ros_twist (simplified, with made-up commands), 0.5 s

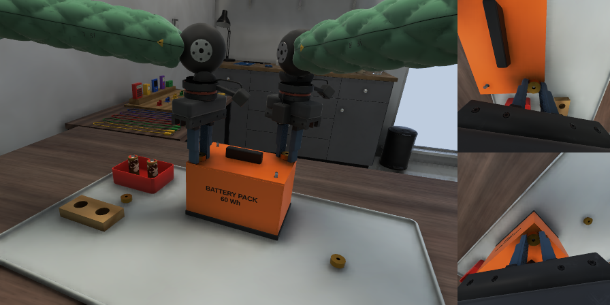R 932 -176 150, -1 0 -100, -49 -87 0, 23. L 838 -12 149, 0 1 -100, -97 25 0, 23. Camera 333 -270 389, 86 33 -38, 38 -93 5

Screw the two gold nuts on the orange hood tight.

right_twist: {linear: {x: -0.005, y: -0.005, z: 0.040}, angular: {x: 0.00, y: -0.01, z: 0.03}}
right_gripper: {position: 0.040}
left_twist: {linear: {x: -0.001, y: 0.004, z: 0.036}, angular: {x: -0.01, y: 0.01, z: 0.03}}
left_gripper: {position: 0.040}
